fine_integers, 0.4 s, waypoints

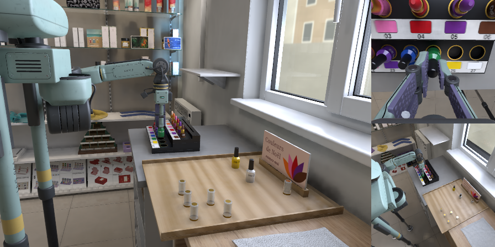R 530 356 98, 0 0 -100, 1 -100 0, 14. Base. Camera 390 -801 402, 21 95 -25, 98 -21 2
53032,35562,9831,31396,128,-17,1379,0,0,0

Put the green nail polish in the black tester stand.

52934,35593,9393,31393,143,-6,968,-6,-3,1
